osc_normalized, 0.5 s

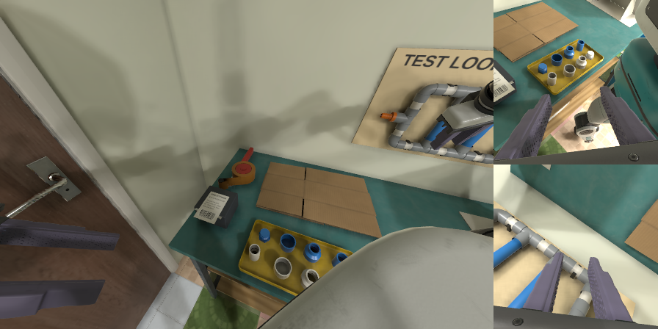R 191 -737 1097, 14 -56 -81, 55 73 -41, 36. L 315 82 1110, -25 -76 -60, -95 7 31, 69. Base. Head -31 40. Camera 143 -44 1350, 66 -39 -64, -51 -86 0

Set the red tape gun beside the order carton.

[0.167, 0.162, -0.242, 0.218, -0.365, -0.366, 0.04, 0.000, 0.000, 0.000, 0.000, 0.000, 0.000, -0.08, 0.000, 0.000, 0.000, 0.000, 0.000]
